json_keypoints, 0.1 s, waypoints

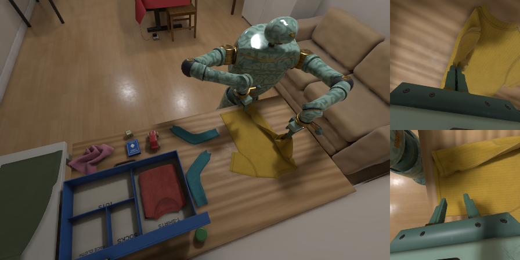R 449 -138 880, -8 24 -97, 87 49 5, 40. L 626 102 877, 1 1 -100, 51 -86 -1, 3. Base. Camera 1145 -422 1677, -54 1 -84, -4 100 4
{"right": {"points": [458.1, -167.5, 996.4, 422.7, -153.0, 878.7, 475.2, -123.6, 882.0]}, "left": {"points": [625.0, 101.2, 996.6, 631.4, 92.7, 876.6, 620.0, 112.1, 876.7]}, "base": [0.0, 0.0, 0.000]}

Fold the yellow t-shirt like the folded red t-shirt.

{"right": {"points": [458.0, -167.4, 996.8, 422.5, -152.6, 879.2, 475.2, -123.6, 882.4]}, "left": {"points": [625.3, 95.3, 994.3, 631.8, 88.2, 874.2, 621.2, 106.1, 874.4]}, "base": [0.0, 0.2, 0.000]}
